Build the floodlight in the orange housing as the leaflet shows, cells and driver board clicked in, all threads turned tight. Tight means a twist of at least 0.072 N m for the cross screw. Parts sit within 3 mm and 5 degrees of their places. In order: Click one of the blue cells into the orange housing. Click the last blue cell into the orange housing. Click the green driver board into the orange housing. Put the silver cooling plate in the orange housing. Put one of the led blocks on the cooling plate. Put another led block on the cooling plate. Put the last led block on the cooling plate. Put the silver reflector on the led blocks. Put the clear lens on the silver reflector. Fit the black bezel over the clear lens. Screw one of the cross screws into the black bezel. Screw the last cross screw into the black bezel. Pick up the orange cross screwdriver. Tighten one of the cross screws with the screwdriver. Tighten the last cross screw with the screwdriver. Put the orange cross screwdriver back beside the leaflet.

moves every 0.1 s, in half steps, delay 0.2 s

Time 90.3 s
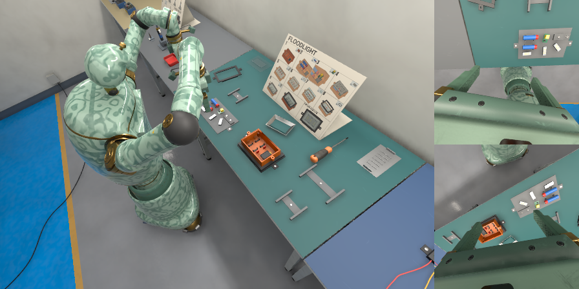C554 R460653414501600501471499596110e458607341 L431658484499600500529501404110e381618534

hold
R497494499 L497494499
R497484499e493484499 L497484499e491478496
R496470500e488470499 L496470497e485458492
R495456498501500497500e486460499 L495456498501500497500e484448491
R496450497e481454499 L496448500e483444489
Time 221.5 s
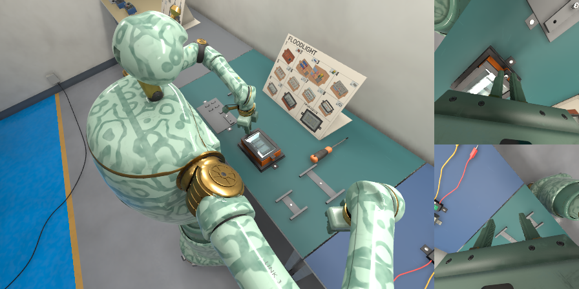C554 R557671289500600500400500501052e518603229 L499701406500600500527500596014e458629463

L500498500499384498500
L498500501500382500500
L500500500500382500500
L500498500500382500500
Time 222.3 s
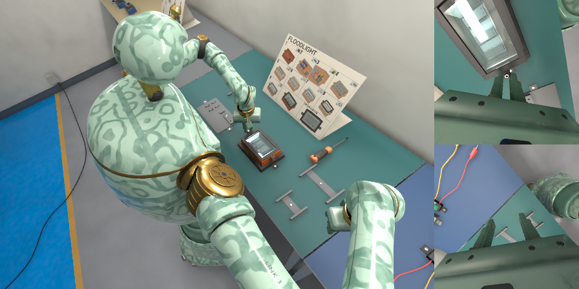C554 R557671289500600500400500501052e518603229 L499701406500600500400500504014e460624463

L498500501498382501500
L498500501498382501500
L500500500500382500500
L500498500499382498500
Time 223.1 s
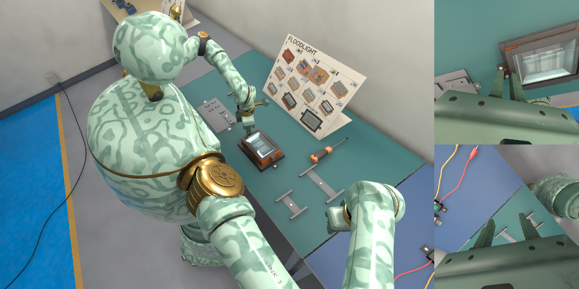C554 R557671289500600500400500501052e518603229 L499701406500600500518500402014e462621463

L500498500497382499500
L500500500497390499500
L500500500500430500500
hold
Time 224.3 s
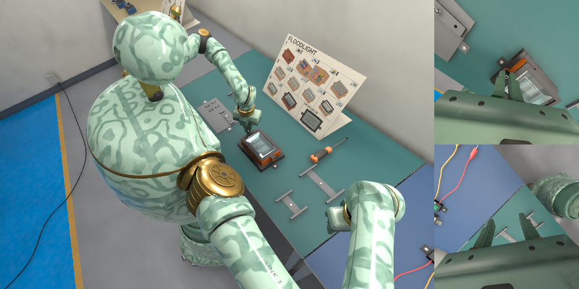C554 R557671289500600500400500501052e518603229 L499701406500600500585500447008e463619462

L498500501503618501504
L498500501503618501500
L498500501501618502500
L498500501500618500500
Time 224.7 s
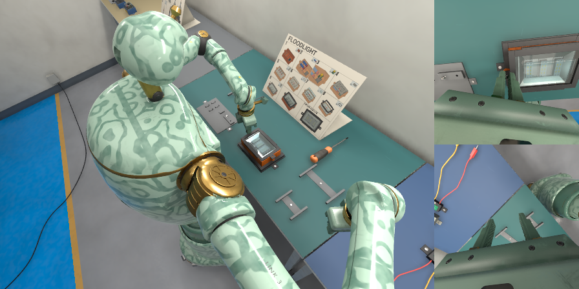C554 R557671289500600500400500501052e518603229 L499701406500600499523499403008e462621463

L498500501502620499500
L499500503503616501500
L499500503503616501500
L499500503502618499500
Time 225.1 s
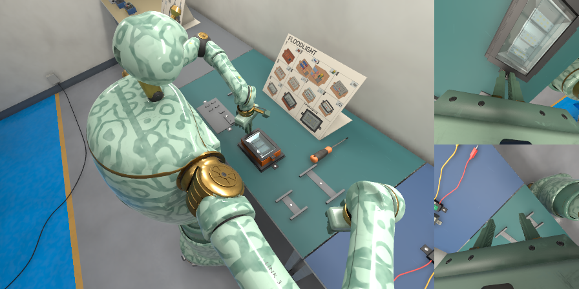C554 R557671289500600500400500501052e518603229 L499701406500600500429500429008e461623463

L499500503500620500500
L499500503503618501500
L499500503502616499500
L499500503500618500500e492516502
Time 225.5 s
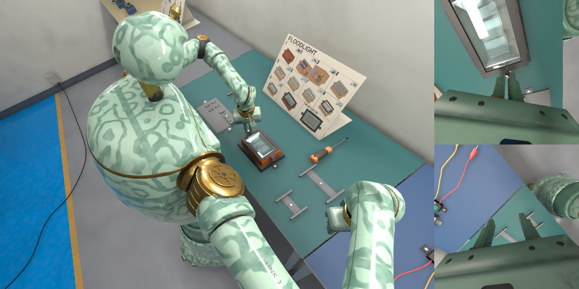C554 R557671289500600500400500501052e518603229 L499701406500600499401500512008e460625463

L499500503500618500500
L499500503502616499500
L501500502502618499500
L501500502502618499500
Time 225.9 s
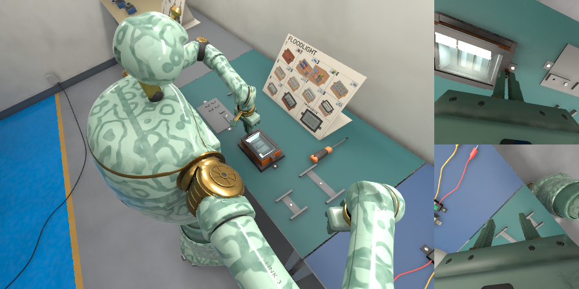C554 R557671289500600500400500501052e518603229 L499701406500600499447500585008e459627463

L501500502500618500500
L501500502500618500500
L500500500502618499500
L500500500502618499500
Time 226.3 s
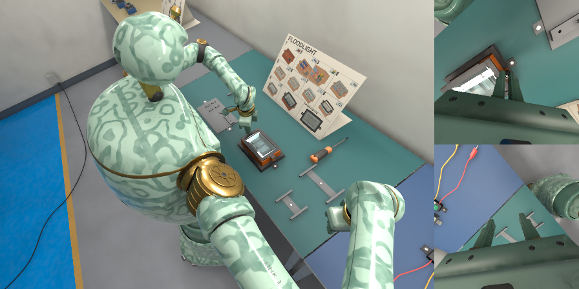C554 R557671289500600500400500501052e518603229 L499701406500600500533500594008e458629463

L500500500500608500500
L500500500500568500500
L500500500500524500500
hold
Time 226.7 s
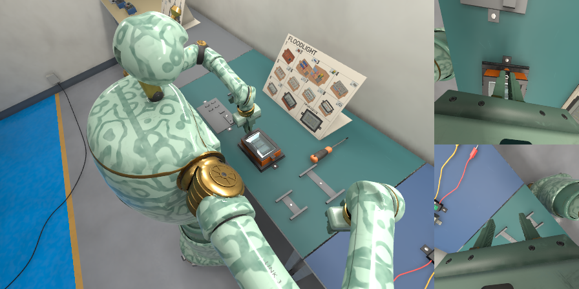C554 R557671289500600500400500501052e518603229 L499701406500600500593500535008e457631463

hold
L500500500500450500510
L500500500500400500506
L500500500500384500500
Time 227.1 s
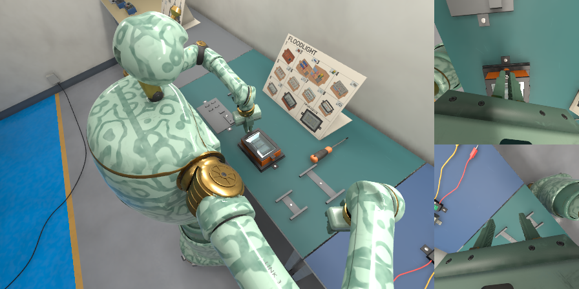C554 R557671289500600500400500501052e518603229 L499701406500600500597500525008e457631463

L500498500500382500500
L497498499499382498500
L497500499499380498500
L500500500500380500500
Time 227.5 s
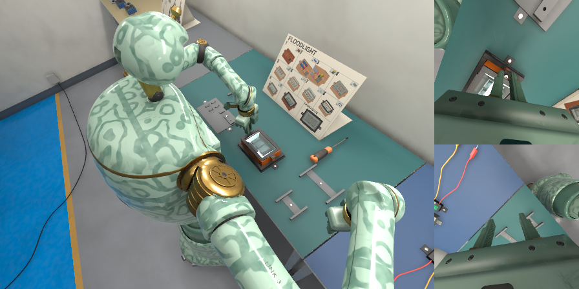C554 R557671289500600500400500501052e518603229 L499702406500600500548500588014e458629463

L500498500500384500500
L500498500499384498500
L500498500499380498500
L500500500500380500500
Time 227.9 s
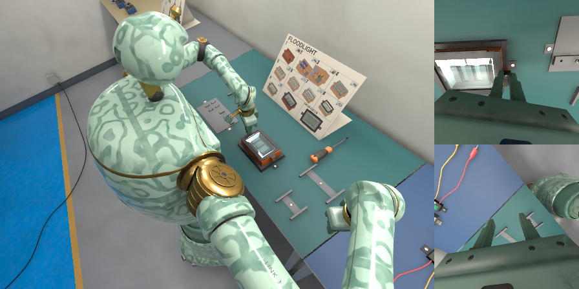C554 R557671289500600500400500501052e518603229 L499702406500600500472500596014e459627463

L499500498498382501500
L500500500498382501500e500498500
L498498501500382500500
L498498501500382500500
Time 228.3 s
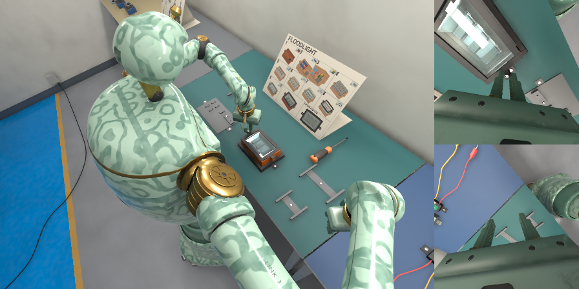C554 R557671289500600500400500501052e518603229 L499702406500600500404500527014e460625463

L500498500500382500500
L500500500500382500500
L499500498499380498500
L500498500499382498500
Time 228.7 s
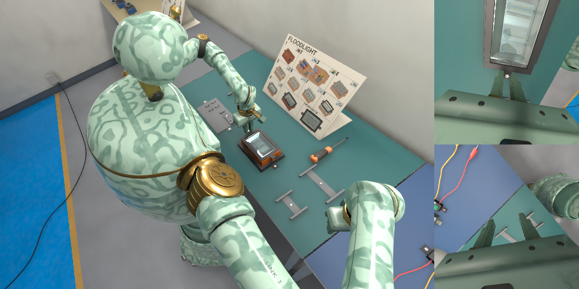C554 R557671289500600500400500501052e518603229 L499701406500600500413500451014e461623463

L498498501500382500500
L498500501498382501500
L499500498499380498500
L499500498499382498500
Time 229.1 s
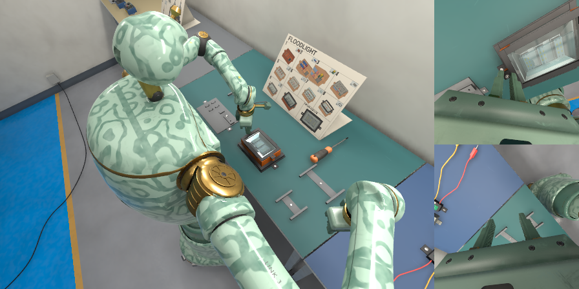C554 R557671289500600500400500501052e518603229 L499701406500600500495500400014e462621463

L500498500500384500500e500498500
L500498500498382501500
L500500500499390498500
L498500501499432498500
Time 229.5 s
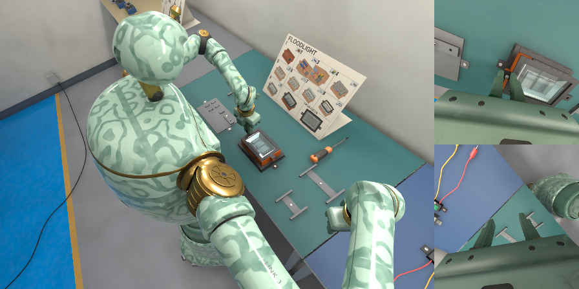C554 R557671289500600500400500501052e518603229 L499701406500600500575500434014e462620462

L499498498500474500500
L500500500500496500500
L500500500
L498498501500510500493
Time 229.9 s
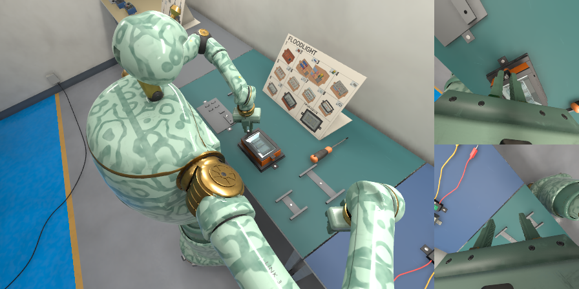C554 R557671289500600500400500501052e518603229 L499701406500600500598500482014e463619462

L498498501500550500500
L500500500500594500500
L500500500500614500500
L498500501501618502497
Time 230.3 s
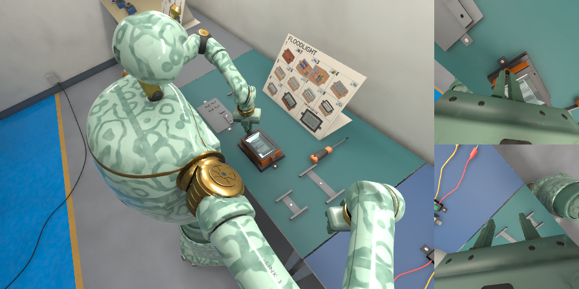C554 R557671289500600500400500501052e518603229 L499701406500600500596500474008e462619462

L498500501503618501500
L498500501502618499500
L498500501500618500500
L498500501501616502500
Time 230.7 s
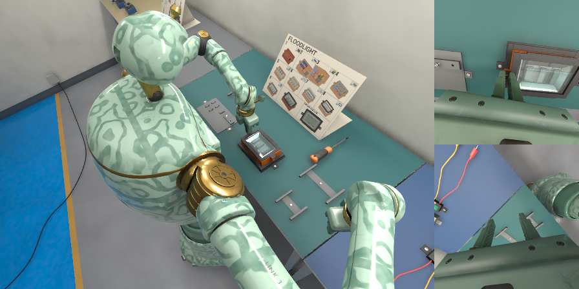C554 R557671289500600500400500501052e518603229 L499702406500600500533500406008e462621463

L498500501503618501500
L497500504503618501500
L497500504503618501500
L497500504502618499500
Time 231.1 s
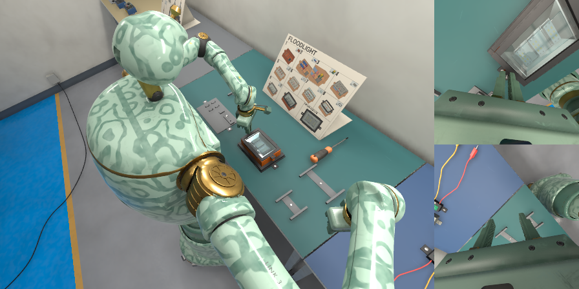C554 R557671289500600500400500501052e518603229 L499702406500600500447500415008e461623463

L499500503500618500500
L499500503503618501500
L499500503503618501500
L500500504503616501500
